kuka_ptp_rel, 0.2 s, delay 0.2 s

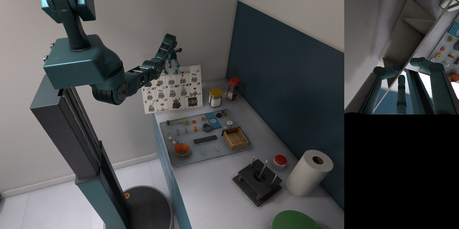R joints -56 67 42 17 -77 152, 410 541 256, 0 -7 -100, -8 -99 7, 27, tips 0 -3 150, 27 15 154, -27 16 154. Torso joints 811. Base. Camera 191 -666 991, 13 72 -68, 98 -21 -4

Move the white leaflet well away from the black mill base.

PTP_REL {A1 -0.02, A2 -0.21, A3 0.54, A4 -0.04, A5 -0.28, A6 0.10}
GRIP(57.6)
SET_thumb({thumb_x 0.0, thumb_y -5.6, thumb_z -1.5})
SET_index({index_x 5.1, index_y 3.1, index_z -0.7})
SET_middle({middle_x -5.2, middle_y 3.2, middle_z -0.7})
